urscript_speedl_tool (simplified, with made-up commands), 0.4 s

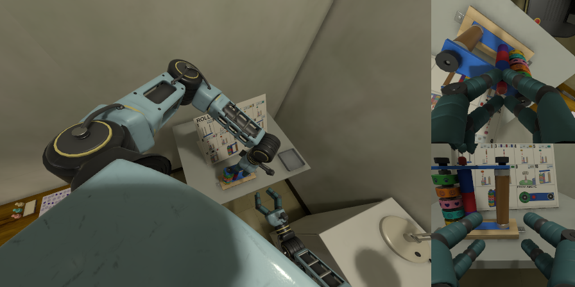R 224 700 156, -35 5 94, 94 0 35, 46, tips 19 -31 131, 19 31 131, -19 31 131, -19 -31 131. L 116 589 244, -16 98 12, -58 1 -82, 0, tips 19 6 132, 19 -8 132, -19 -6 131, -19 8 131. Base. Head 39 58. Camera 786, 0 85 53, 100 0 0

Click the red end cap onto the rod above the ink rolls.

right: speedl(in_tool([0.000, 0.000, 0.000, 0.00, 0.00, 0.00]), a=5)
right: rq_move(149)
right: set_thumb([0.000, 0.000, 0.000])
right: set_index([0.000, 0.000, 0.000])
right: set_middle([0.000, 0.000, 0.000])
right: set_ring([0.000, 0.000, 0.000])
left: speedl(in_tool([-0.007, -0.013, 0.002, -0.05, 0.42, -0.57]), a=5)
left: rq_move(254)
left: set_thumb([0.000, -0.008, -0.003])
left: set_index([0.000, 0.011, -0.005])
left: set_middle([0.000, 0.010, -0.006])
left: set_ring([0.000, -0.008, -0.004])
set_base([0.000, 0.000, 0.000])
set_head([0.00, 0.00])
